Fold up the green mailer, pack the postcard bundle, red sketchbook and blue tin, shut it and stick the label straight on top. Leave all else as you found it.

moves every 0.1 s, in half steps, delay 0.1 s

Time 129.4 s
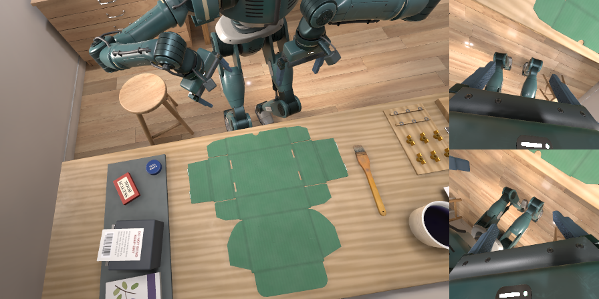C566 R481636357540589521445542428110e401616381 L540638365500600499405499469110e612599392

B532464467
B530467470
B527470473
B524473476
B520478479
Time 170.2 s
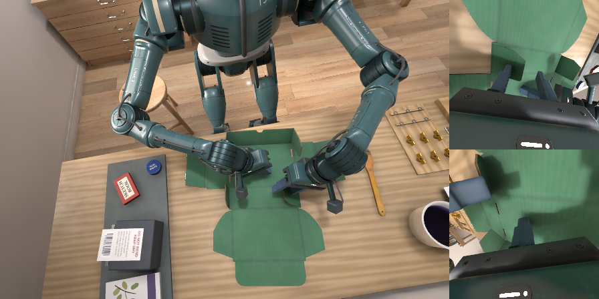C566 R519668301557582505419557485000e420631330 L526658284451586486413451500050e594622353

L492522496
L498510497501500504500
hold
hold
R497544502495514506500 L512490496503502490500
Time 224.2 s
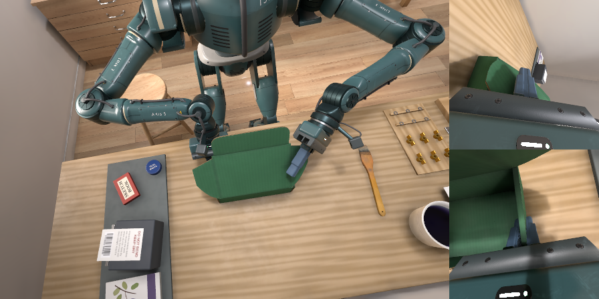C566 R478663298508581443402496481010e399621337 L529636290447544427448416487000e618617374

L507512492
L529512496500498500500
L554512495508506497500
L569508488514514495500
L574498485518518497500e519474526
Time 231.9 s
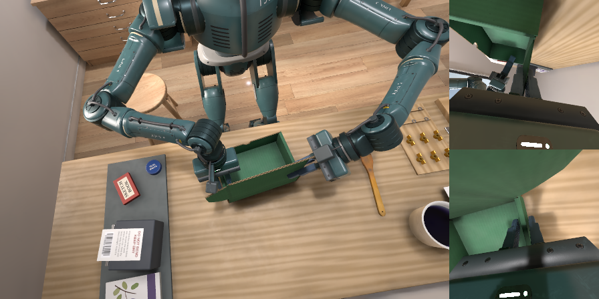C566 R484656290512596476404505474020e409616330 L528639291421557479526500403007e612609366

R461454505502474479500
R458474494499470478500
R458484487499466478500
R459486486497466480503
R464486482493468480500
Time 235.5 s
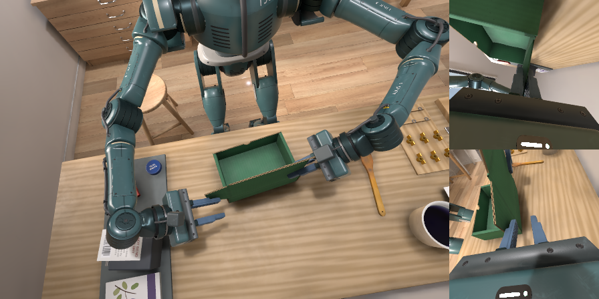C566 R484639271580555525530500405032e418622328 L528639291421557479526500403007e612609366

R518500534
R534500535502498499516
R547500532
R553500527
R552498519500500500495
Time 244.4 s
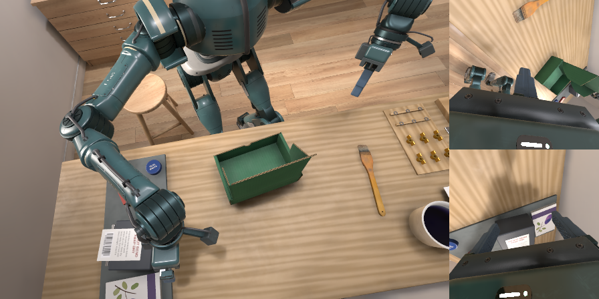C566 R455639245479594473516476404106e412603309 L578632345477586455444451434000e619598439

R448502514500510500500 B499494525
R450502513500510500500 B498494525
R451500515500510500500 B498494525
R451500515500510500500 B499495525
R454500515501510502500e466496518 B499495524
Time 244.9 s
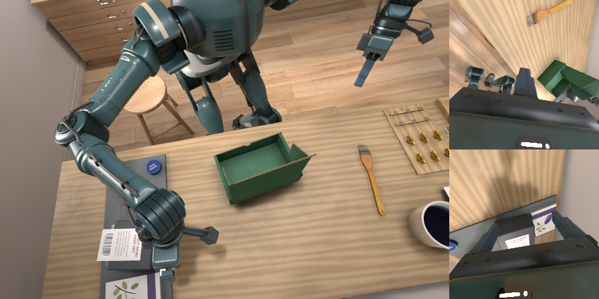C566 R455639245479594472516475404106e409604306 L582632353482586453450451429000e614598450

R455500514501510502500e467492520 B499495523
R454500515500508500500 B499495523
R454500512500508500500 B499495522
R458500511502508499500 B499496522
R460500513502508499500 B499496521
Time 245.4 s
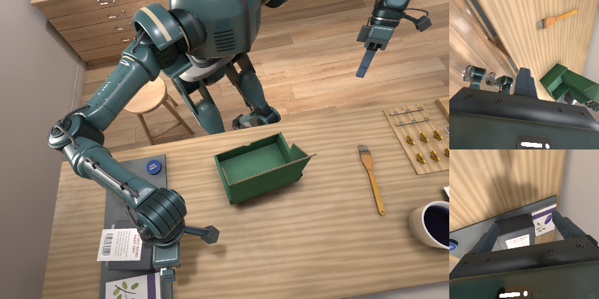C566 R455639245479594472516476404106e407603303 L585632361486586452457451425000e608598460

R461500512500508500500 B499496520
R463500511500508500500 B499495519
R462500509500508500500 B499496518
R464500509500508500500 B499496517
R467500510501506502500 B500497516
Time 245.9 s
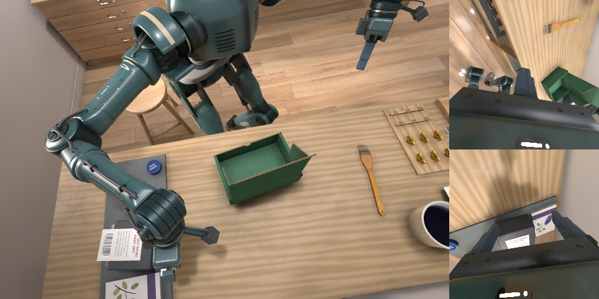C566 R455638245480594473516476404106e406603301 L587632368489586451462451422000e603598468

R472500509501506502500 B500497515
R473502508500506500500 B499497514
R475500506500506500500 B499497513
R476500505500504500500 B499497512
R481500504500504500500 B500498510
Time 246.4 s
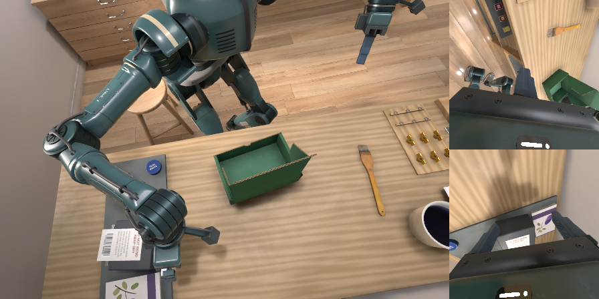C566 R456638245479594473516476404106e406603300 L588632373492586450466451420000e598598474

R484500505 B500498509
R486500505500502500500 B500499508
R488500504500502500500 B499499507
R490500503500502500500 B500499505
R491500502500502500500 B500499503
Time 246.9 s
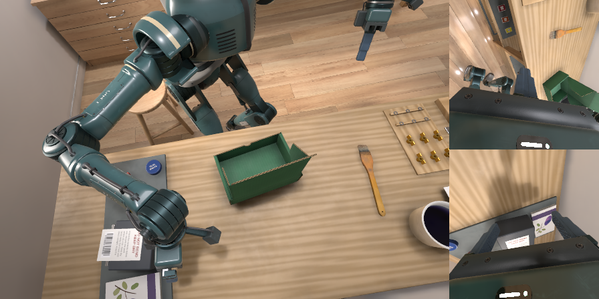C566 R456639245479594473517476404106e405603299 L588632376494586450469451419000e596598477

B500499502
hold
hold
R500500500
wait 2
R474502482506500501500
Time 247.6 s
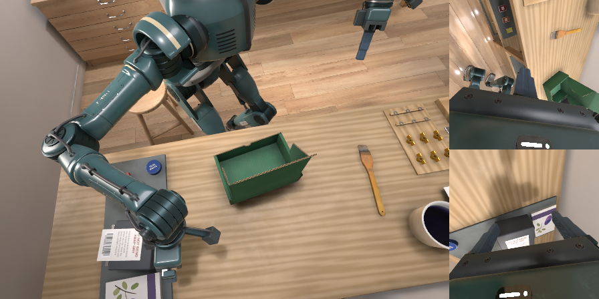C566 R456639245479594473516476404106e405603299 L588632376494586450470451418000e595598478

R448504461508500501500
R430508450511500502500
R425508447514500502500
R422506443514500502500
R421506442512500503500
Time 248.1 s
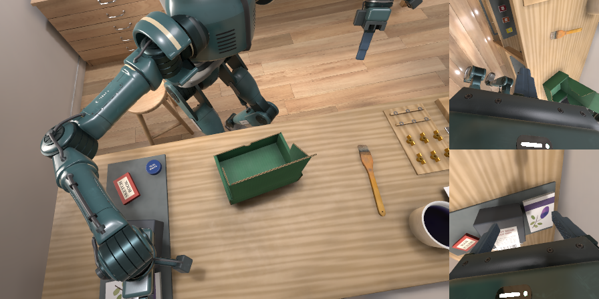C566 R441640234478596482517486402106e404603300 L588632376494586450470451418000e595598478

R419506443512500503500
R421506442512500503500
R427504447512500503500
R439504456510500503500
R464502472
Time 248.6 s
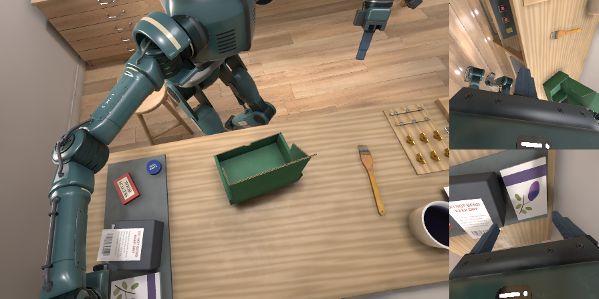C566 R420642220477597495517499401106e412603295 L588632376494586450470451418000e595598478

hold
hold
hold
R504512489
R510526480
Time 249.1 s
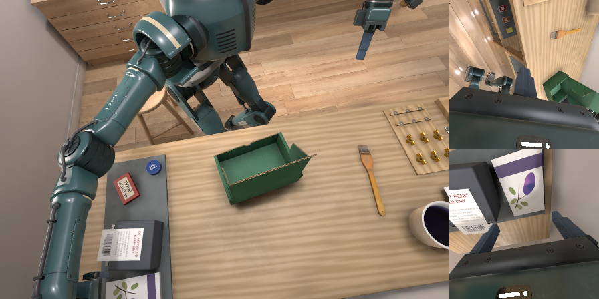C566 R417642218477597495517499401106e416603293 L588632376494586450470451418000e595598478

R510544483501498502500
R505556494
R500564500500500500500
R500562500
R500554500
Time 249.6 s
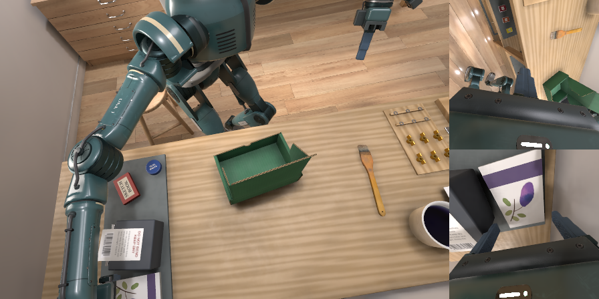C566 R419656215476597496517500401106e420606291 L588632376494586450470451418000e595598478

R500544500
R500536500
R500532500
R500522500
Re498496501
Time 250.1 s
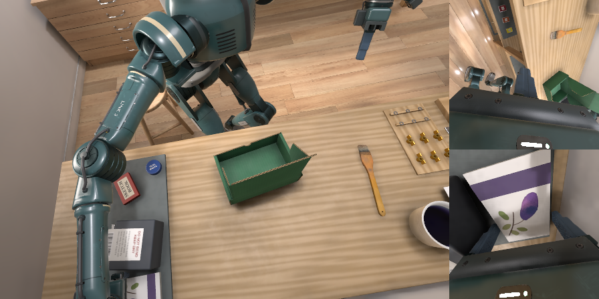C566 R419666215476597496517500401106e420610291 L588632376494586450470451418000e595598478

hold
R500500500500500500488
hold
hold
hold
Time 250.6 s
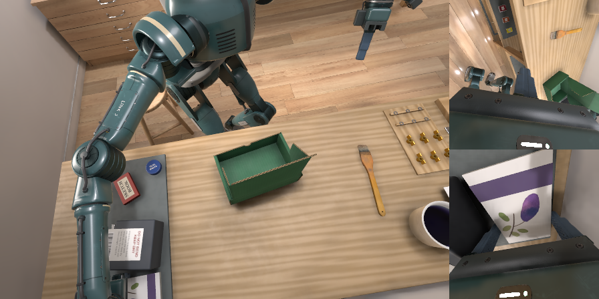C566 R419667215476597496517500402099e420609291 L588632376494586450470451418000e595598478

hold
R500500500499500498494
hold
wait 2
R499480498500500500500
R499454498
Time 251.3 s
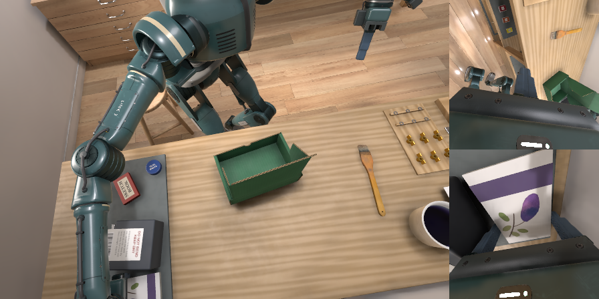C566 R419666215476597496517500402099e419609292 L588632376494586450470451418000e595598478

R500426500
R503410500
R506398505
R517400512497500500500
R534434529493500500500
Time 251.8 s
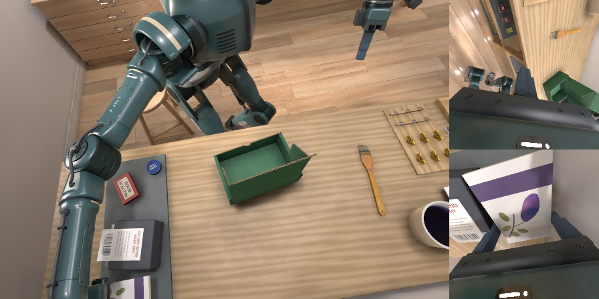C566 R420645216477597496517500402099e420604291 L588632376494586450470451418000e595598478

R553474547490500500500
R567496559489500498500
R579500568486500495500
R585502573486500495500
R588502577485500496500
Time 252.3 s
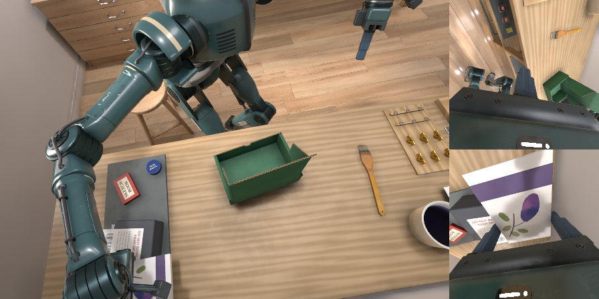C566 R436638229477596484517488402099e408604297 L588632376494586450470451418000e595598478

R584502572485500496500
R578502567488500497500
R560502553492500496500
R533504528496500498500
hold
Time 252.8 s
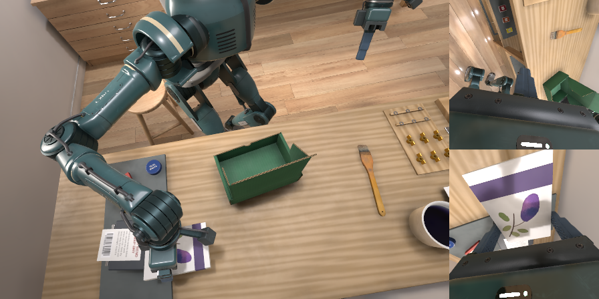C566 R454638245479594472517476405099e404604300 L588632376494586450470451418000e595598478

hold
hold
R503498500
R504498499 B500500499
R506498498 B500500497
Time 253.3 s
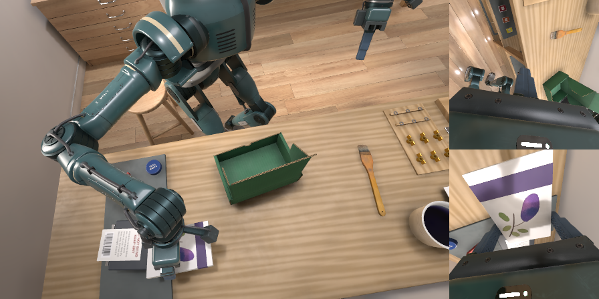C566 R455638245479594472517476405099e404604299 L588632376494586450470451418000e595598478

R509500498500498500500 B500500495
R514500499 B500500494
R519500498500496500500 B500500493
R520498497 B500500492
R523498498500496500500 B500501490
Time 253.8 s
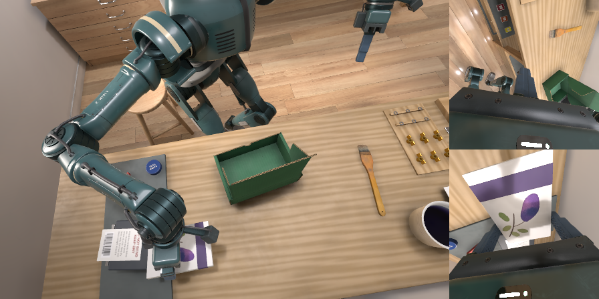C566 R455638245479594473517476404099e405604299 L588632374493586450468451419000e596598476

R528498497500496500500 B500501488
R530500497500494500500 B500501487
R532500496500494500500 B500500486
R536500495499494498500 B500500485
R538498494499494498500 B500500483
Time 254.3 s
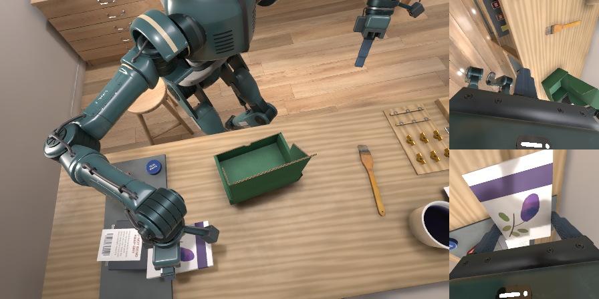C566 R455638245479594473517476404099e405605299 L586632369491586451464451421000e599598471

R541498494500492500500 B500501482
R544500495500492500500 B500501481
R548500494500492500500 B500501480
R548498494500492500500 B500500479
R551498494500492500500 B500500478
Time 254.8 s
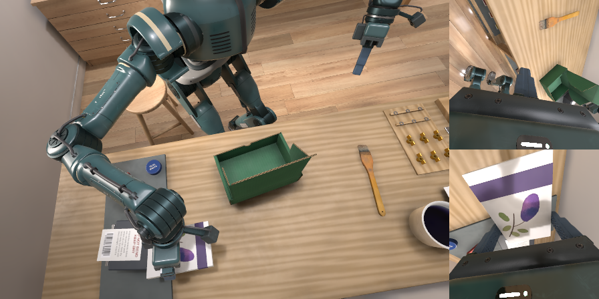C566 R455638245479594473517476404099e405606300 L583632362487586451459451423000e603598463

R551500494500490500500 B500501478
R552500493500490500500 B500501477
R555498493499490498500 B500501476
R557498492499490498500 B500501476
R557500492500490500500 B500501476
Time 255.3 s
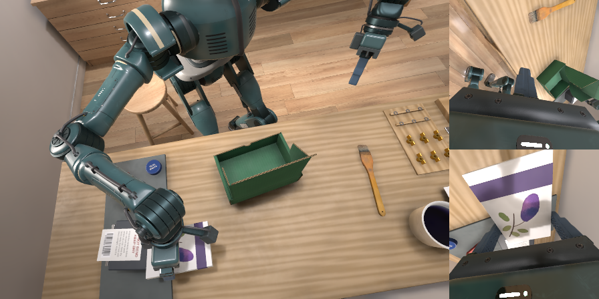C566 R455638245479594473517476404099e406607301 L578632353483586453452451427000e606598452

R558498494500490500500 B500500475
R558498494500490500500 B500500475
R558500494499490498500e544492482 B500501474
R560500493500490500500 B500501474
R560498493500490500500 B500501475
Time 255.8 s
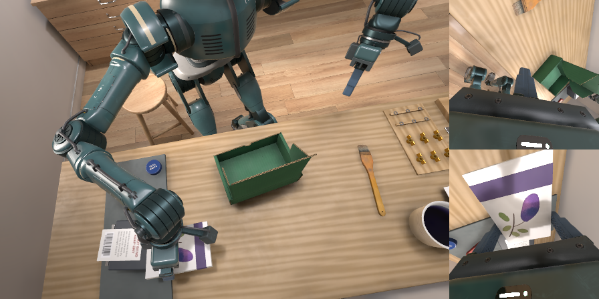C566 R454639245479594473517476404099e407606302 L572632344479586454446451432000e609598440

R557498492500490500500 B500501475
R558498494499490498500 B500501475
R558498494499490498500 B500501475
R557500492500490500500 B499500476
R554500492500490500500 B499500476
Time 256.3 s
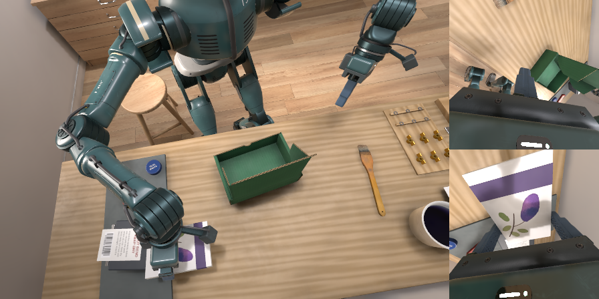C566 R454638245479594473516476404099e409606305 L565632336475586457440451437000e611598428

R552498493498492501500 B500501477
R551498494497492500500 B500501478
R551500494500492500500 B500501479
R548498494500492500500 B500501479
R545498493500492500500 B500501480
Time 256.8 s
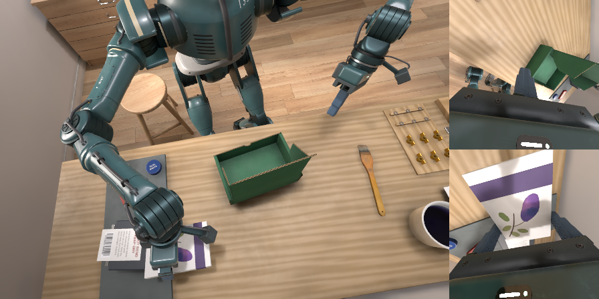C566 R454639245479594473516476404099e411605308 L559632330471586459435451442000e612598417

R544500495500492500500 B500500481
R539500495500492500500 B500500482
R539498495499492498500 B500500483
R536498495499494498500 B500501484
R534498495500496500500 B500501486
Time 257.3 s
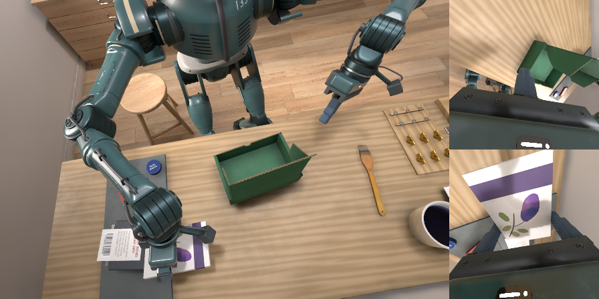C566 R454638245479594472516476404099e412605311 L553632324468586461431451447000e612598408

R529500496500496500500 B500501487
R528500497500494500500 B500500489
R523500498 B500500490
R520498497500496500500 B500500491
R516498498 B500500492
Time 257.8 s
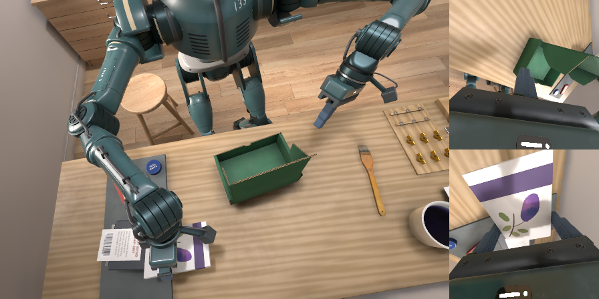C566 R454639245479594473516476404099e414604313 L549632321467586462429451450000e612598402

R513498498500498500500 B500500494
R510498500 B500500496
R507498500 B500500497
hold
hold
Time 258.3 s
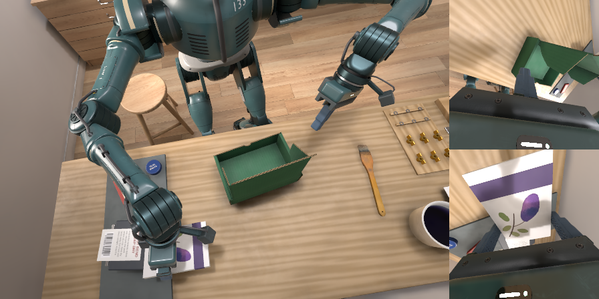C566 R453638246479594473515476404099e415604314 L547632320466586463428451451000e611598399

hold
R496500538503498500500
R492500576506496501500
R486500601506494501500e426500515
R488502610508494501500e424474522 Le499498498
R487502615508494501500e432458523
